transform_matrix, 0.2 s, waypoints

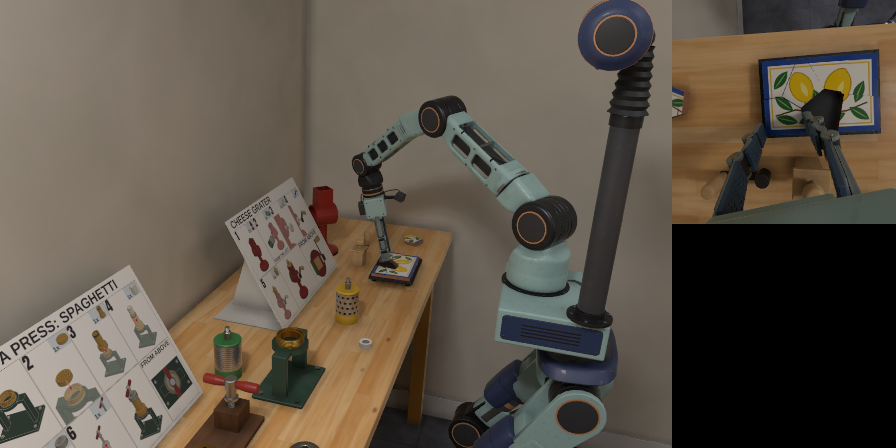R 464 -358 45, -24 -6 -97, -23 97 0, 60. Base. Camera 70 1398 782, 28 -90 -34, -95 -31 3
matrix: -0.943 -0.230 -0.241 0.464 -0.222 0.973 -0.057 -0.358 0.248 -0.001 -0.969 0.045; gripper: 0.060
base: 0.000 0.000 0.000

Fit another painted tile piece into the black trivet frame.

matrix: -0.944 -0.231 -0.237 0.464 -0.224 0.973 -0.056 -0.358 0.243 0.000 -0.970 0.043; gripper: 0.050
